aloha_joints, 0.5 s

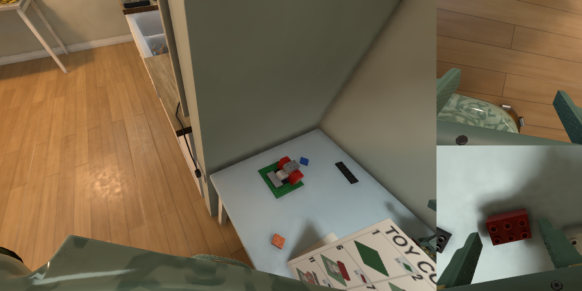R joints 75 88 -114 92 -107 51 -38, 291 -565 772, 0 -1 -100, 51 -86 0, 68. L joints -37 2 -1 74 -10 -52 -21, -59 315 513, -20 30 -93, 84 55 0, 110. Torso joints 335. Base. Camera 139 12 1362, 58 10 -81, 16 -99 0
[-0.654, 0.039, -0.022, 1.291, -0.174, -0.911, -0.374, 1.00, 1.302, 1.541, -1.990, 1.607, -1.870, 0.892, -0.669, 0.61, 0.335, 0.000, 0.000, 0.000]

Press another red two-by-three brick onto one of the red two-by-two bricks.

[-0.654, 0.039, -0.023, 1.291, -0.174, -0.911, -0.374, 1.00, 1.271, 1.504, -2.004, 1.571, -1.842, 0.838, -0.661, 0.61, 0.335, 0.000, 0.000, 0.000]
